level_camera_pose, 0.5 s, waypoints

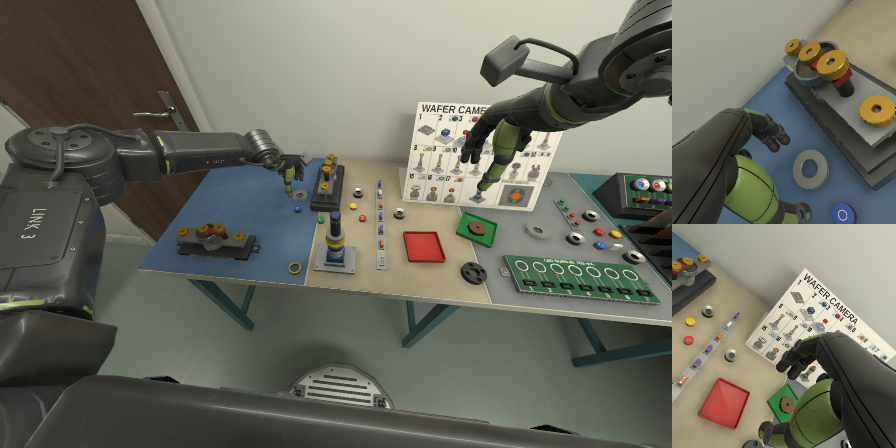R 236 230 309, -1 100 0, 9 0 100, 56, tips 15 12 125, 24 82 126, 6 82 125, -10 40 66, -21 39 59. L -135 481 559, 0 100 0, -23 0 -97, 66, tips 15 -6 125, 24 -87 125, 6 -87 125, -10 -40 66, -22 -39 60. Base. Head 6 50. Camera 545, 0 77 63, 100 0 0
R559558327499600500509500600056t500500500i500500500m500500500r500500500l500500500 L466620390500600500477500403066t500500500i500500500m500500500r500500500l500500500 B500500500 E500500

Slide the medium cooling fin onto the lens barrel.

R559558327500600500510500600056i500501499 L469621392500600501472501404066l500499499
